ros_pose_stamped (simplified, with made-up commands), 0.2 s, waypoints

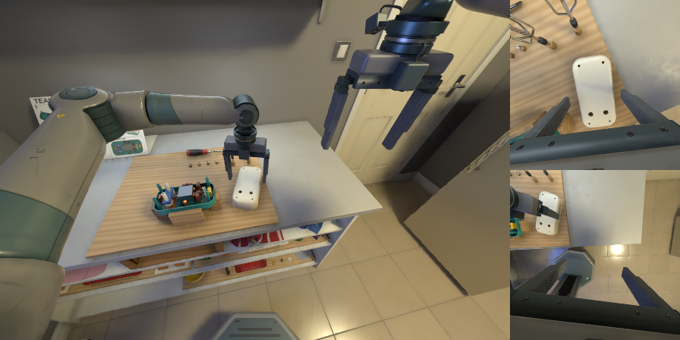R 451 -226 1193, 0 0 -100, 0 -100 0, 128. L 584 29 946, 0 0 -100, -12 -99 0, 118. Base. Camera 139 -1 1406, 73 0 -69, 0 -100 0
right_pose: {position: {x: 0.4515, y: -0.2256, z: 1.1934}, orientation: {x: -1.000, y: 0.001, z: 0.001, w: 0.000}}
right_gripper: {position: 0.1280}
left_pose: {position: {x: 0.5844, y: 0.0290, z: 0.9457}, orientation: {x: 0.998, y: -0.061, z: 0.001, w: 0.000}}
left_gripper: {position: 0.1183}
base: {forward: 0.0000, left: 0.0000, turn_left: 0.000}

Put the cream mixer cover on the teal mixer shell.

right_pose: {position: {x: 0.4515, y: -0.2257, z: 1.1933}, orientation: {x: -1.000, y: 0.001, z: 0.001, w: 0.000}}
left_pose: {position: {x: 0.5834, y: 0.0287, z: 0.9358}, orientation: {x: 0.998, y: -0.061, z: 0.001, w: 0.000}}
